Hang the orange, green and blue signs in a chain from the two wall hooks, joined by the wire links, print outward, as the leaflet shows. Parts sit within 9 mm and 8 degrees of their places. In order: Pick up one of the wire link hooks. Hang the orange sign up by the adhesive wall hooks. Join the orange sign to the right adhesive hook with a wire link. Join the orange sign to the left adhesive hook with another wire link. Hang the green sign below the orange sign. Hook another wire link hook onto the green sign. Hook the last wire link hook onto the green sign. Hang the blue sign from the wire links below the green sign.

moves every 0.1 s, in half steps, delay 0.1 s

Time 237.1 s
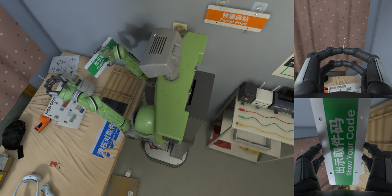C564 R409740446436561546553579468104t518439648i518559647m482559647r482440646e494763409 L363688365410481540541500591000t518507630i518494630m482495630r482506630e463760321

R513396481518508534500
R511402482517508532500
R509414484515508527500
R509436489513506521500t500522501m500462499r500541499
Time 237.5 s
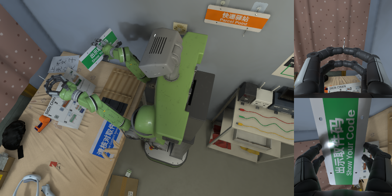C564 R411717442427537558529593478104t518439648i518559647m482559647r482440646e491762405 L363688365410481540541500591000t518507630i518494630m482495630r482506630e463760321

R508456493509504514500
R505478496504502507500
hold
hold
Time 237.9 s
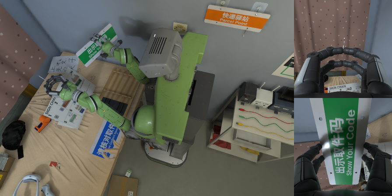C564 R411711441426530560523595481104t518439648i518559647m482559647r482440647e490762404 L363688365410481540541500591000t518507630i518494630m482495630r482506630e463760321

hold
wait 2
R502508499e504508501 L504508499e496512501
R502520499e504520501 L504520499e496526501
R502526499e503528501 L502526499e496530501
